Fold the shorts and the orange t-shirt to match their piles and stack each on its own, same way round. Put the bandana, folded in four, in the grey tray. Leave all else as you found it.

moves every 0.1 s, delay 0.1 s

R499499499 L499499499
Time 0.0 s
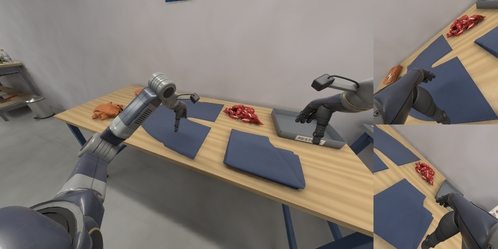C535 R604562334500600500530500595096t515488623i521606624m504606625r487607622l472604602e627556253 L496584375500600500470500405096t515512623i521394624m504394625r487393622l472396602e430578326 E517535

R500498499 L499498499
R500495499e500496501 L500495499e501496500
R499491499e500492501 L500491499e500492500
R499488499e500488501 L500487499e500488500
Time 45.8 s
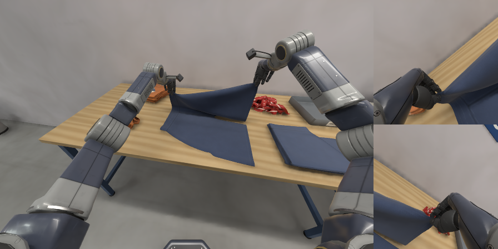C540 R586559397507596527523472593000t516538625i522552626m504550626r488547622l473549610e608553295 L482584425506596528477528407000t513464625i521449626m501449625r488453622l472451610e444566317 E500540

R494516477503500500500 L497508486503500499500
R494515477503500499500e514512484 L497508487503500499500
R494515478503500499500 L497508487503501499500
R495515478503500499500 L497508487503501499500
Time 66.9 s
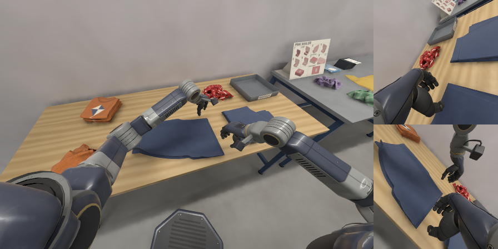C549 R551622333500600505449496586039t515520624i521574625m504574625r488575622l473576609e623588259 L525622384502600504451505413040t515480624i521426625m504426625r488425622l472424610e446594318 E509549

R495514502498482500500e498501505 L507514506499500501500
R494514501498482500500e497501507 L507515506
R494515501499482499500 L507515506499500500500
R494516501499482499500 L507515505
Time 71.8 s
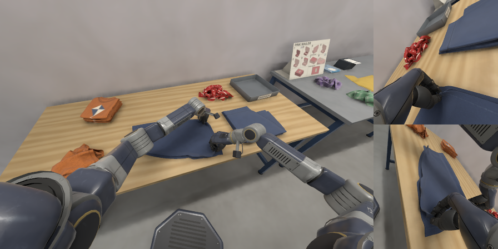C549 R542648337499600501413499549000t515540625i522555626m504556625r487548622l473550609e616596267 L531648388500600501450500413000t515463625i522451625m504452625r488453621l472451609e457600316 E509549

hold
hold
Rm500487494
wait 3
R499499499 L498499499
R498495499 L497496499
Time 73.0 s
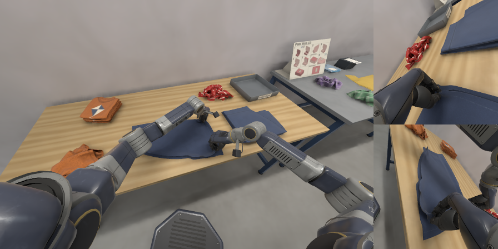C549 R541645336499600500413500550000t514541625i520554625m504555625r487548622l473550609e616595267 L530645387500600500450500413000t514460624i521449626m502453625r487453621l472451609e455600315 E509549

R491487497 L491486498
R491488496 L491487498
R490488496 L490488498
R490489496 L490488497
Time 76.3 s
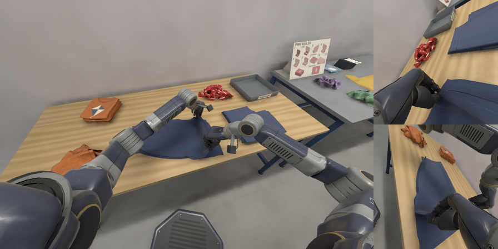C549 R531633334499600500413499549000t515541625i520555626m504554625r487548622l473550609e615590274 L520634386500600501450500413000t515460624i521449626m502453625r488453621l472451609e446599315 E509549

R477479494 L475478496e482495501
R476480494 L475479496499499500500
R476481493 L475480495
R477482493e489486519 L475480494
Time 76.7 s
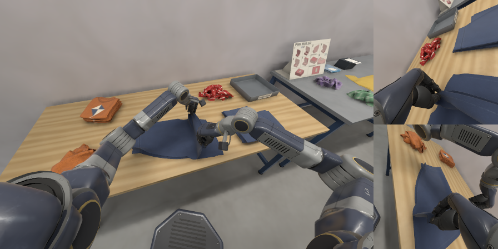C549 R522624331500600500413500549000t515540625i520555626m504554625r487548622l473550609e612585281 L511625384500600500451500413000t515460624i521449626m502453625r488453621l472451609e439598315 E509549

R477482493e488486519 L474480494
R476481493 L474479494
R475482493 L473479494
R475484493 L473481494
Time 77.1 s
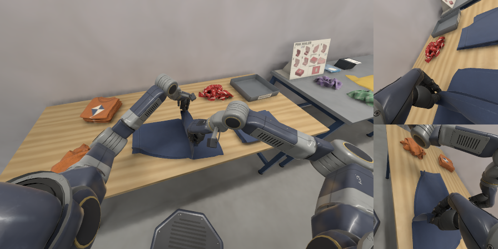C549 R512616329500600500413500550000t515541625i520555626m504554625r487548622l473550609e606580290 L500616382500600500451500413000t515460624i521449626m502453625r488453621l472451609e432597313 E509549

R476489493 L473487493
R476495493 L473494493
R476503493e482497513 L473502494e483505488
R475510493 L473509494e484508486
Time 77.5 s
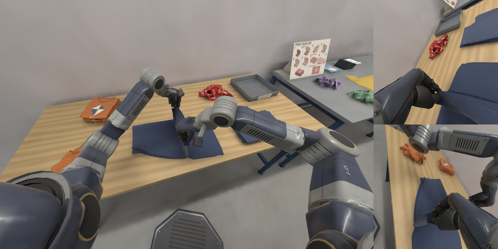C549 R501612326500600500413500549000t515541625i520555626m504554625r487548622l473550609e599577297 L488611379500600500451500413000t515460624i521449626m502453625r488453621l472451609e425598310 E509549

R475516493 L474515494e486512483
R476520493 L474519494
R477522493 L474521494
R477522493 L475522494
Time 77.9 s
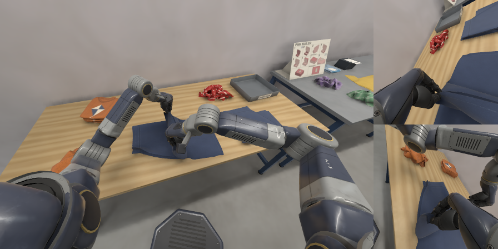C549 R491618324501600500413501549000t515541625i520555626m504554625r487549622l473550609e590578301 L476617377500600500451500413000t515460624i521449626m502453625r488453621l472451609e419603303 E509549

R477522493 L476521494
R478521493500500500500 L477520494
R479521493 L477520494
R480521494e482508503 L478520494
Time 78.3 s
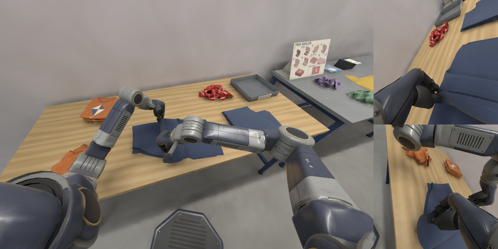C549 R480627322501600500413501550000t515541625i520555626m504554625r487549622l473550609e581583304 L466626374500600500451500413000t515460624i521449626m502453625r488453621l472451609e416609293 E509549

R481521494 L479521494
R481521494 L479522494
R481522494 L479522494e497508483
R483522494 L481522495e497507484
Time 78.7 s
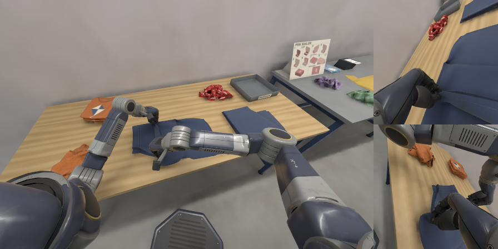C549 R472636320501600500413501549000t515541625i520555626m504554625r487549622l473550609e573587305 L456636372500600500451500413000t515460624i521449626m502453625r488453621l472451609e415615285 E509549

R487519495 L485518496
R491514496 L490513497
R496508497 L495506498t506462478i496526486m502507496
hold
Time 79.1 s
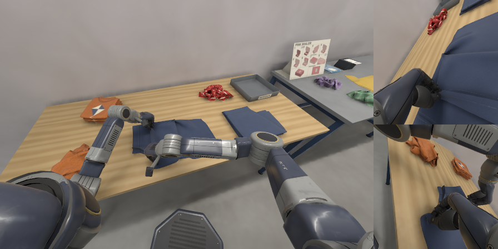C549 R465644318501600500413501549000t515541625i520555626m504554625r487549622l473550609e567591304 L449644371500600500451500413000t515459624i522449626m504458621r488453621l472451609e414618279 E509549

R501500499 L501500499
hold
hold
hold
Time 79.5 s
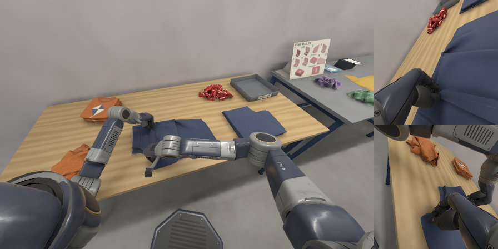C549 R465645318501600500413501549000t515541625i520555626m504554625r487549622l473550609e566591304 L449645370500600500451500413000t515459624i522449626m505458622r488453621l472451609e414618278 E509549

hold
Rt506542475i499476489 Lt505464479i496526486
Rt504531484i500484493m500495497r500504500l499504500 L500499499t504474487i497517492m500498500r500495501l499496501
R500500498t501508495i500498498m500504500r500508500l499510501 Lt501495497i499500498m499488502r500489501l499488501
Rt499490499i500508500m500510501r500512500l499516500 Lt500511501i500487500m499483503r500485501l500485501
Rt499487500i499510500m500510501r501508499l500511500 Lt500514501i500487499m499481503r500490499l501488500
Rt499485501i499509500m500508501r500509500l501507499 Lt500515501i499488499m500485502r500492499
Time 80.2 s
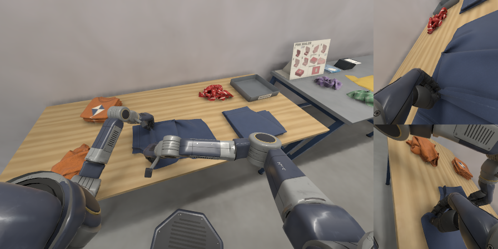C549 R464645318501600500413501549003t515540624i521558625m504559625r487557622l472560610e566591304 L449645370500600500451500413000t515460623i522444626m504448623r487443622l471441610e414618278 E509549

Rt500494500i500504500m500503500 L501499499t500506501i499493499m501489502l501496499
Rt500499500i500501500m500500499 Lt500501500m501493501
Rt500502500i500499500m500499500 Li500499500m500495501
Rt500501500 Lt500499500i500502500
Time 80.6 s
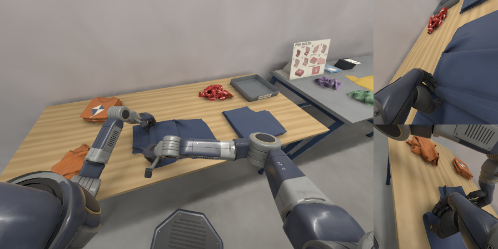C549 R465645318501600500413501549023t515528624i521566625m504566625r487565622l473567609e566591304 L449645370500600500451500413025t515472624i521431625m504434625r487435621l472433609e414618278 E509549

L500499499i500503500m500498501
R500500499 Li500504500
L500498499i500503500m500502500
R500500499 L500498498m500504500
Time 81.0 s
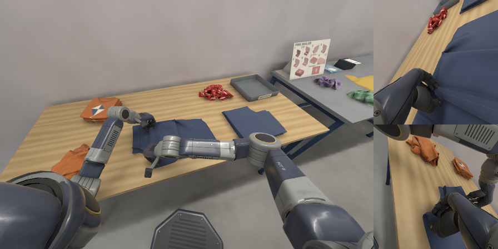C549 R464645318501600500413501549021t515529624i521565625m504565626r487565622l473567609e566591304 L448645370500600500451500413024t515472624i521434625m504431626r487435621l473433609e414618278 E509549

R500500499
hold
L500499499
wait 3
Li500500501
L502499499
R502499499
